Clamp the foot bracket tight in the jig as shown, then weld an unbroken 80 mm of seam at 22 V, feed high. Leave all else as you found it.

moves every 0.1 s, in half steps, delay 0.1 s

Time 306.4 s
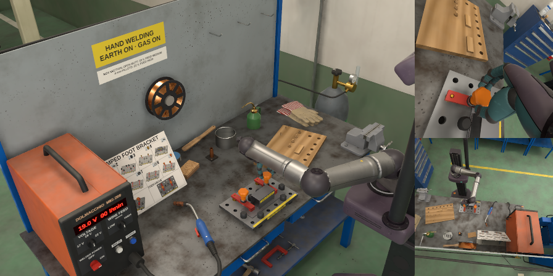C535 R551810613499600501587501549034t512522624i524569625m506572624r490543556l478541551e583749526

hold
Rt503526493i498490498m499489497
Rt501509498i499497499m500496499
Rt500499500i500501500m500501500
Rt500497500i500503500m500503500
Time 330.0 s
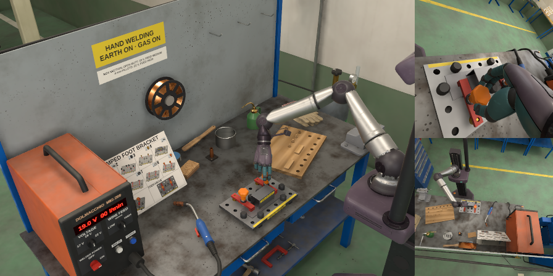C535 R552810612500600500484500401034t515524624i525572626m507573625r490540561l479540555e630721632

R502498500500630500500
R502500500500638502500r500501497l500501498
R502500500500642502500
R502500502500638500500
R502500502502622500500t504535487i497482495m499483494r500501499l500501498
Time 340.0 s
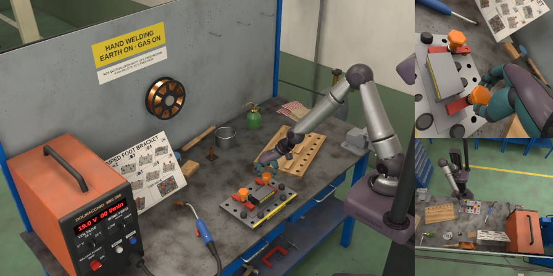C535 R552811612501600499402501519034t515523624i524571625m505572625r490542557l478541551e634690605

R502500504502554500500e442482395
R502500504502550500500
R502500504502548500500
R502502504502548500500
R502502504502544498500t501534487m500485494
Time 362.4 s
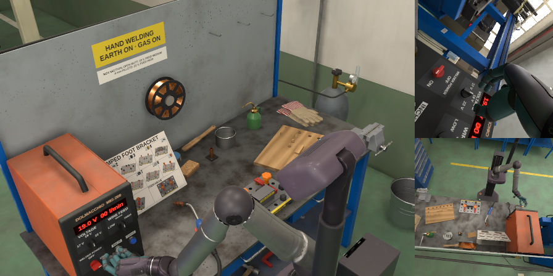C535 R409775476434500575425500434032t515523625i524570625m506570625r490540566l478540559e508694444

R435504529
R453502528
R465500528
R469498530
R475498529
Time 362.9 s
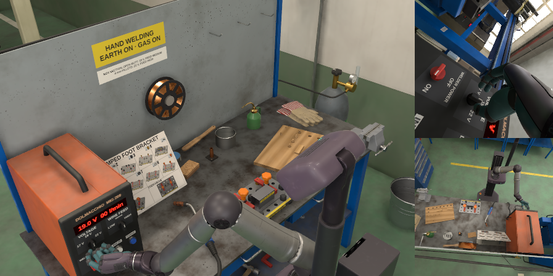C535 R396776482433500574426500433032t515523625i524570625m506570625r490540566l478540559e501701447

R485498521
hold
hold
Rt500506500i500495500m500495500
R502498500
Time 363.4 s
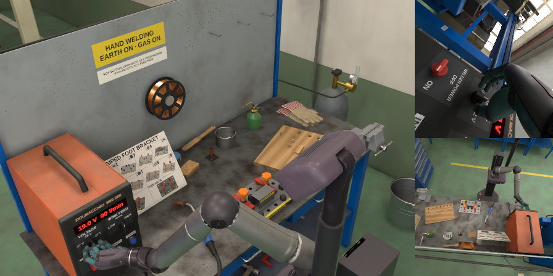C535 R393776485433500574426500433032t515523625i524570625m506570625r490540566l478540559e499702449

Rt500506500i500495500m500494500
Rt500505500i500495500m500494500
Rt500504500i500495500m500494500
Rt500505500i500494500m500494500
Rt500505500i500494500m500494500
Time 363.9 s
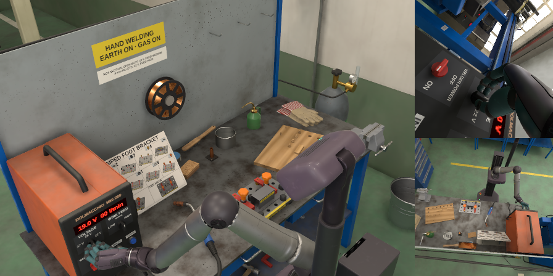C535 R393776485433500574426500433014t515532625i524561626m506560626r490540566l478540559e499703449

Rt500505500i500494500m500494500
Rt500505500i500494500m500499500
Rt501506498i499496499m500496498
Rt502520492i498491496m499490494r500501498l501500498
Rt504531485i496485493m499484491r500500497
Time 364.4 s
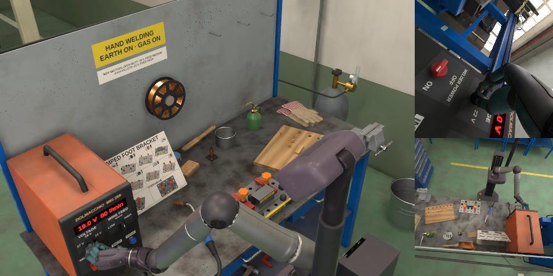C535 R393776485433500574426500433005t515536625i524556626m507556626r490540566l478540559e499703449

Rt504534483i496483492m498482490r500500497l501500497
Rt504533483r500500497
Rr500500497l500500498
Rr500500497l500500498
Rr500500497l500500498
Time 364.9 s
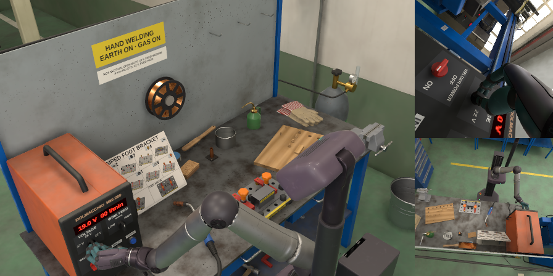C535 R393776485433500574426500433003t515538624i522556625m509556625r490540561l479540555e499703449

hold
Rr500501497l500501498
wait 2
R504496500r500501499l500501499
hold
R504496498
Rm496482490r499501499
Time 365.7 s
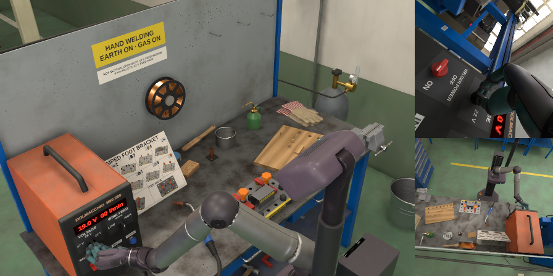C535 R393776485433500574426500433003t515538624i522556625m509556625r490542557l478541552e499703449

hold
hold
hold
R504494498473500527500
R504494498449500555500
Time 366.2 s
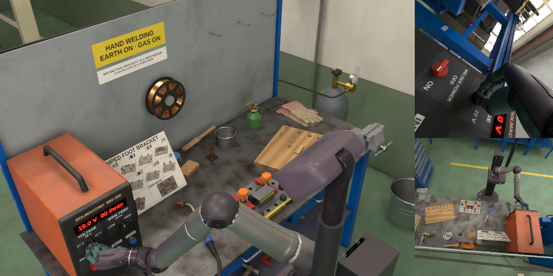C535 R393776485433500574426499433003t515538624i521556625m506556625r490542556l478542551e499702449

R504496500432500576500
R504496500426500584500m499483491r500501500l500500499
R504496500426500584500
R504496500424502584500
R506496500426502584500
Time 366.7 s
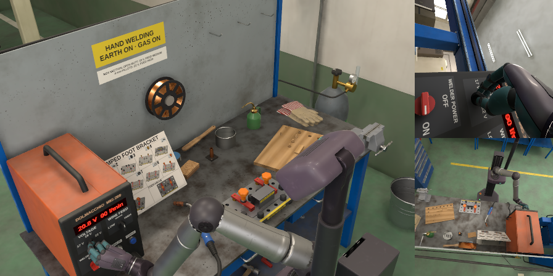C535 R393776485432501574446431451003t514537624i521555625m505555625r490543556l478542551e491715457

R506496500430502580500
R506498500451502557500m500485491
hold
hold
hold
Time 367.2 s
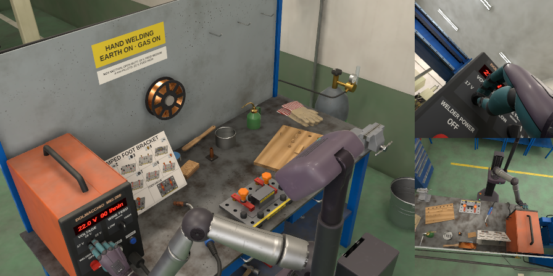C535 R392776485433500574483403485003t512538624i521555625m505556626r490543556l478542551e484730462

hold
Rt503517494i500492497m500491496
Rt500499500i500499500m500499500
Rt500498500i499502500m500502500
Rt500497500i499504500m500504500
Rt500491499i500512500m500510499r500499502l500499501
Rt501487500i501515500m501513499r500500504l501498505
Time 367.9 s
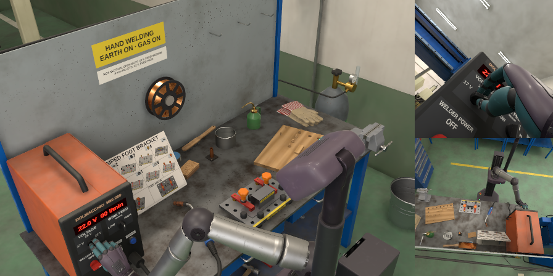C535 R393776485433500574484402485010t513534624i521558625m505560626r490543556l478542551e484730463

Rt502490500i502510500m501509500r500499504l501499504
Rt502496500r500497504l501498504
Rm501500500r500498504l501499504
Rr500499505
R510498493l500501503
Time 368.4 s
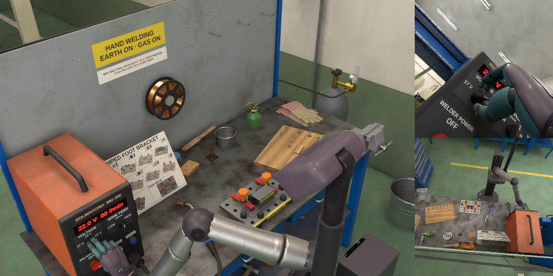C535 R393776485433500574483403485032t515523624i523570625m506571626r490540563l479539557e484730463

R523498479l500500501
R534496470502500498500l500500501
R541496472508500494500
R541498486513500485500
R536498502521500477500
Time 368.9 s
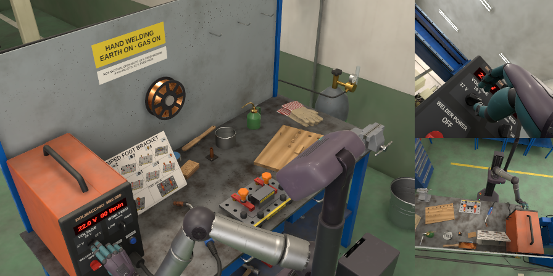C535 R398776481433500574481403483032t515523624i523570625m506570625r490540566l478539559e485727461

R533498512527500471500
R529498521530500468500
R529498523530500466500
R529498525530500466500
R529498525530500466500
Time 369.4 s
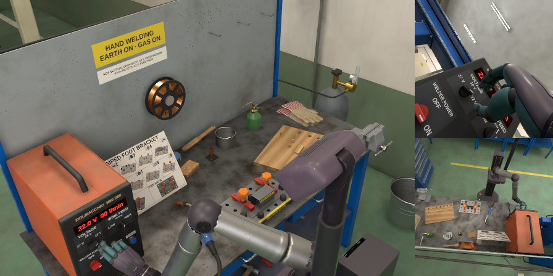C535 R404776484433500574460416464032t515523624i523570625m506570625r490540566l478539559e489719460

R529498525530500466500
R529498525530500466500
R529498523530500466500
R531498522530500466500
R531498524530500466500
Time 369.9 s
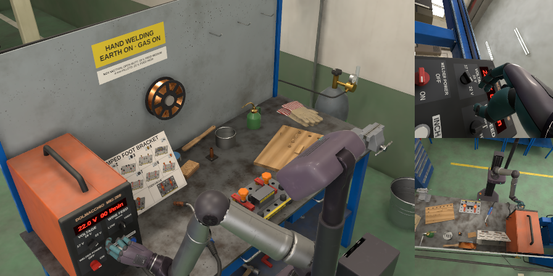C535 R410776489433500574441439447032t515523624i523570625m506570625r490540566l478539559e494710458

R529498527530500466500
R529498527532500466500
R529498525530500466500
R529498523530500466500
R527498523530500466500
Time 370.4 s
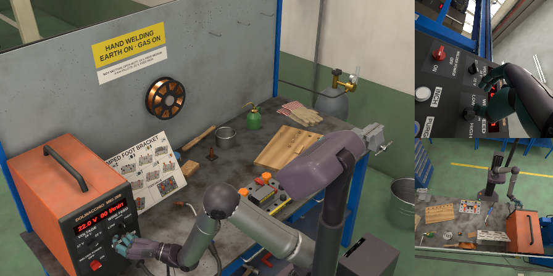C535 R416776494433500574430469436032t515523624i523570625m506570625r490540566l478539559e500702456

R525498521528500468500
R519498521525500473500
R513496519519500479500
R503498522513500485500
R491498526
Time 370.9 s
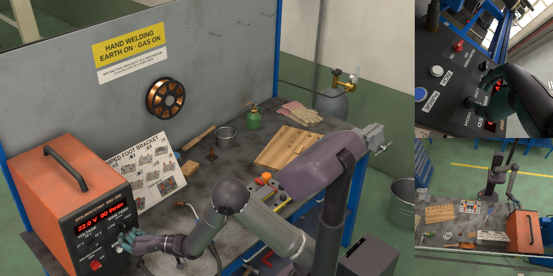C535 R420776499433500574426497433032t515523624i523570625m506570625r490540566l478539559e506696454

R482498531
R478498533
R481496527
hold
hold
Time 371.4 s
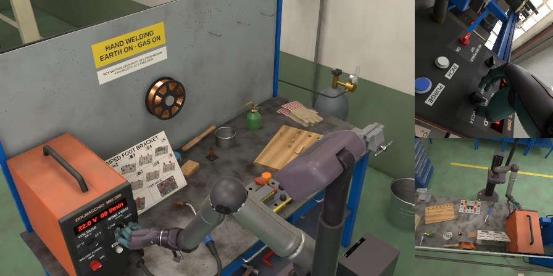C535 R415776505433500574426500433032t515523624i523570625m506570625r490540566l478539559e505697456

R502498500
Rt500504500i501495500m500495500
hold
Ri500495500m500495500
Rt500503501i500495500m500495500
Ri500495500m500495500
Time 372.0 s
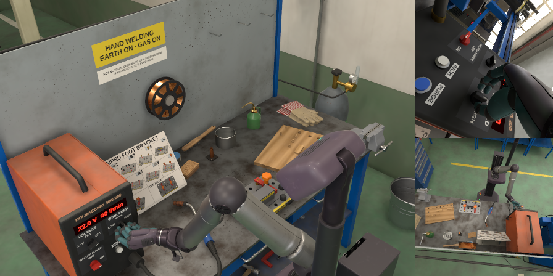C535 R415776505433500574426500433024t515527624i524565625m506565625r490540566l478539559e505697456

Rt500504500i500495500m500495500
Rt500506500i500495500m500495500
Rt500506500i500494500m500495500
Rt500505500i500494500m500494500
Rt500506500i500494500m500494500
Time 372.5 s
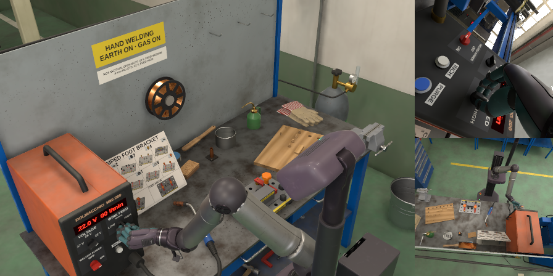C535 R415776505433500574426500433010t515533625i524557626m506558626r490540566l478539559e505697456

Rt500502499i499498499m500499499
Rt501515495i498493497m499494496r500500499l501500499
Rt503527488i496487494m499488493r500500497l501500497
Rt504534482i496482491m499483490
Rt504533483r500500497l501500497
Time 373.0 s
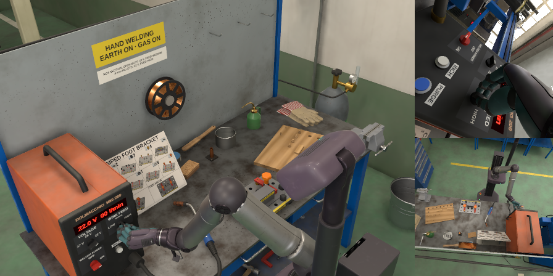C535 R415776505433500574426500433004t515537624i524555626m506556625r490540565l479539558e505697456

R504498500i495481492r500500497l501501497
Ri493483492
Ri492483492m503484491r500500497l500500498
Rt504534483i491483492l500500498
Rr500501497
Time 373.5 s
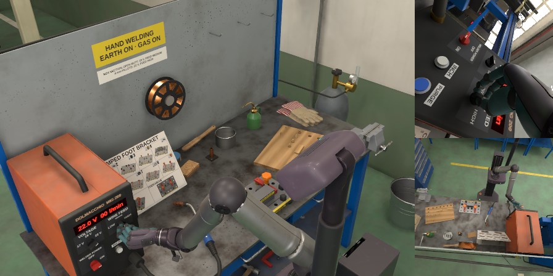C535 R415776505433500574426500433003t515536624i529553625m504555625r490540560l479540554e505697456

R504500502496500504500
R504500502475500527500i490483492m496484492l500501499
R504500502451500553500
R504500502434500572500t506534483m498483491r500501499l500501499
R504496502426502580500m503481489l500501499
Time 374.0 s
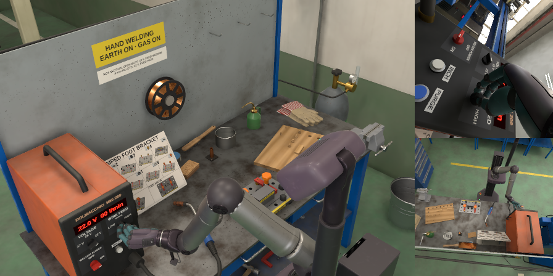C535 R415776505433500574427482434003t513536624i527552625m502556625r490541557l479541552e502700459

R504498502424502584500
R504500500424500584500i492483491m499482490r499501499
R504500500424500584500
R504500500428500580500
R504500502449502557500t509534483m496483491r500501500
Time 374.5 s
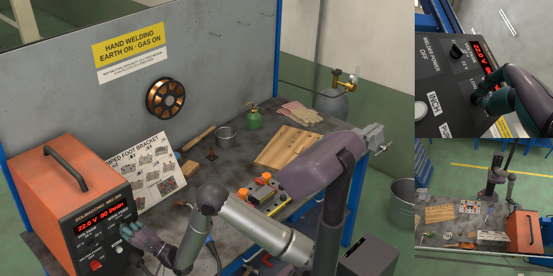C535 R415776505433500574460415464003t513537624i524553625m509556625r490542556l478542551e493715473

hold
hold
R504500500498500502500
hold
hold
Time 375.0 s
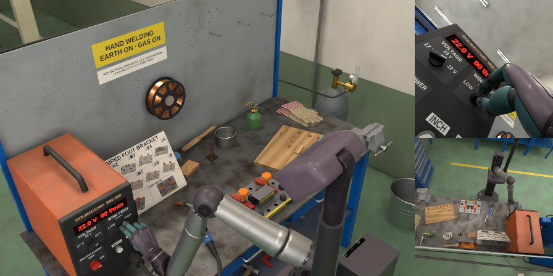C535 R415776505433500574484402485003t514537624i523553625m508556625r490543556l478542551e491722477

Rt505518493i498491496m498491495
Rt501500500i500499500m500499500
Rt500498500i500502500m500502500
Rt500496500i500504500m501504500
Rt500490500i500511500m500510499r500499502l500499501
Rt501487500i500515500m500515499r500500504l501497503
Rt501491500m499510499r500499504l501498505
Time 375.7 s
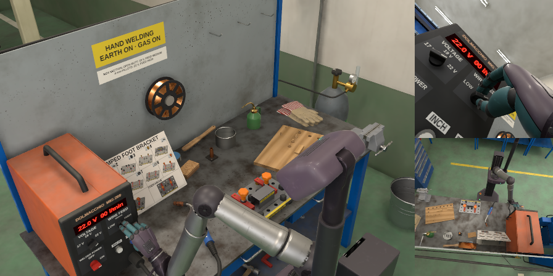C535 R415776506433500574483403485014t514532624i524560626m508562626r490543557l478541551e491722477

Ri500505499m499504500
Rt501500500m499499500r500497504l500500502
Ri500499500r500498504l500501503
R510498491r500499504
R523498479l500500502
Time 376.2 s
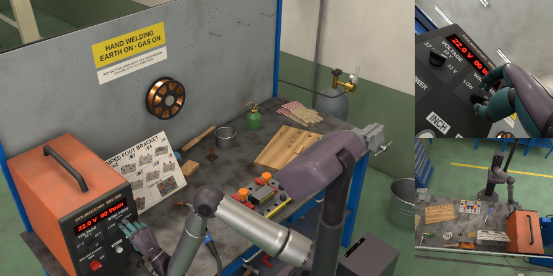C535 R415776505433500574483403485033t515523624i524570625m507571625r490540563l478539557e491722477

R538498466502500498500l500500501
R552498463506500496500r500500501
R564498469511500487500l501500501
R575498478519500479500
R581498484525500475500e512462465
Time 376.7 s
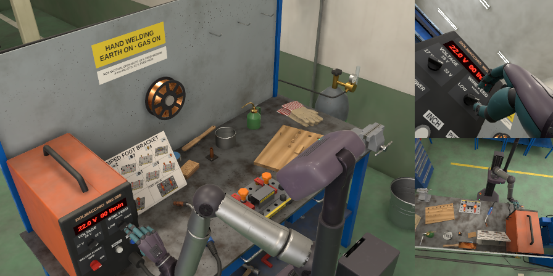C535 R423776499433500574480404482032t515523624i524570625m507570625r490540566l478540559e492719475

R579498488527500473500e507462442
R568498490523500477500e500472432
R554498493517502481500e499480438
R538498498511502487500e500490456
hold
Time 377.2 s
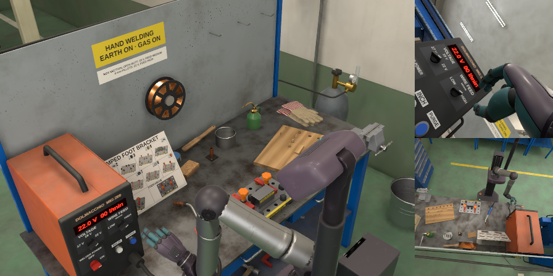C535 R438776496432500574463413467032t515523624i524570625m507570625r490540566l479539559e494712464

R510498499
hold
hold
Ri500501500
Rt500496501i500506501m500502501r500500501
Rt500486502i500517502m499511502r500498511l501498505
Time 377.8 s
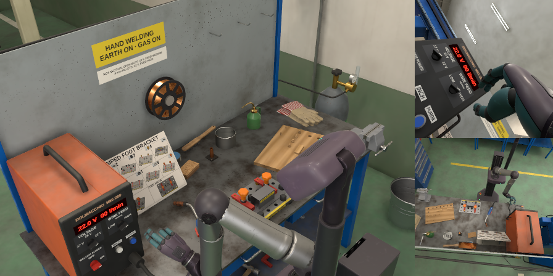C535 R440776496433500574460415465033t515523624i524571625m507570625r490540566l479539559e494711461

Rt500474501i498524501m498521502r498513541l501500525
Rt500473499i497527498m498527501r496539553l497523545
Rt500479497i498518497m498522499r497564539l490557538
Ri499509497m499515497r500547515l492562515
Rm499507498r501523500l496539497
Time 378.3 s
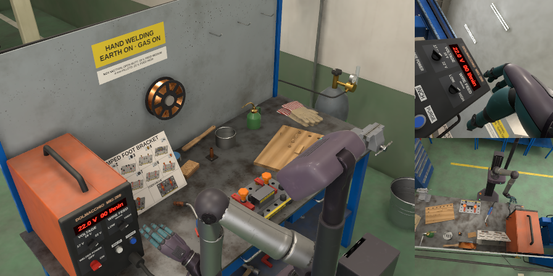C535 R440776496433500574460415465096t515491624i521604625m504601627r486589624l473578610e494711461

Rm500503499r501512497l501515494
R504498502t500505501i500496500m500494500r500500498l501496502
R509502510498498494500t500511501i500491500m500487500r500491499l501492504
R515504517493494488500t500515501m500487500r500489500l501491504
R524510529489492481500t500512500i500494498m500488500r500488500l501491503
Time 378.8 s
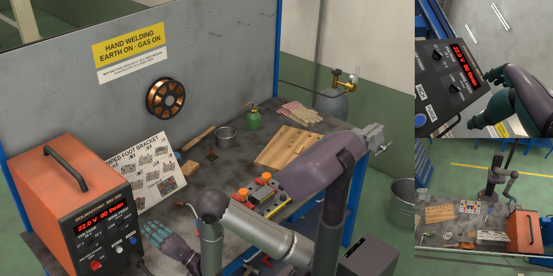C535 R441776497433502574459416465083t515497625i521594627m504596625r488595622l472596607e494710462

R530514536483490475500t500504500i500493499m500495500r500495500l500496501
R534516546480488469500t500504500i500496500m500495500r500495500l500497501
R539518550478486465500i500499500m500499500
R541520554478486463500t500512500i500497500m500497500
R541520554476486463500t500503500i500498500m500499500
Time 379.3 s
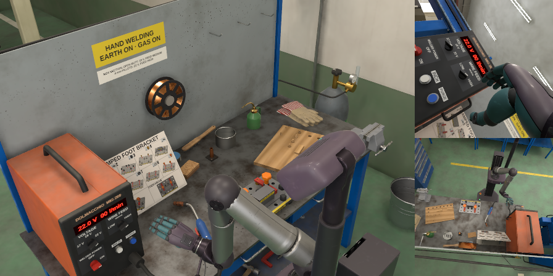C535 R447781506429526566445422471066t515507625i521588625m504587625r488586622l473589609e501703465

R541520554476486461500t500510500i500493500m500495500
R539520554476486461500t500496500i500501500m500499500
R541522554478486461500i500502500
R539522556478486463500m500502500
R539522556476486463500
